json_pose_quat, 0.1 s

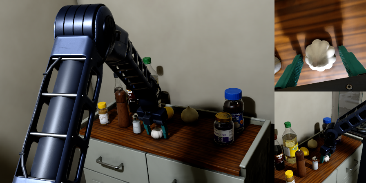R 543 656 20, 16 16 -97, 71 -71 0, 69. Camera 320 -448 643, 14 92 -36, 98 -19 -11
{"arm": {"position": [0.543, 0.656, 0.020], "rotation": [0.044, -0.918, -0.381, -0.105], "gripper": 0.069}}

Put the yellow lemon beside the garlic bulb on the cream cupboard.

{"arm": {"position": [0.550, 0.662, 0.038], "rotation": [0.047, -0.915, -0.387, -0.106]}}
